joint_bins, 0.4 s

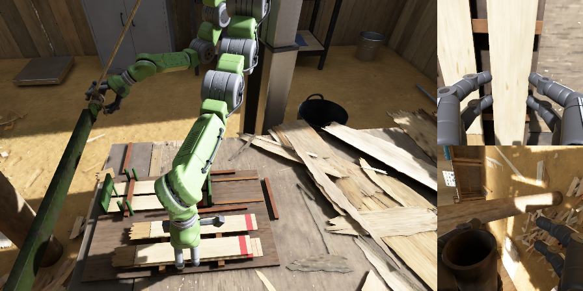R joints -29 -12 36 80 134 60 18, 611 -14 818, 87 4 -50, -50 -2 -87, 72, tips 18 -46 146, 18 42 146, -18 42 146, -18 -45 146. L joints 56 39 32 18 145 109 -14, 395 673 770, 0 0 -100, 22 97 0, 46, tips 18 31 146, 18 -31 146, -18 -31 146, -18 31 146. Torso joints 617. Base. Camera 413 994 1438, -21 -69 -69, -95 30 0

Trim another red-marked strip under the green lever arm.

128 135 114 137 128 130 127 144 128 128 128 128 128 128 128 128 128 128 128 128 114 61 220 141 96 185 122 63 128 128 128 128 128 128 128 128 128 128 128 128 130 128 128 128
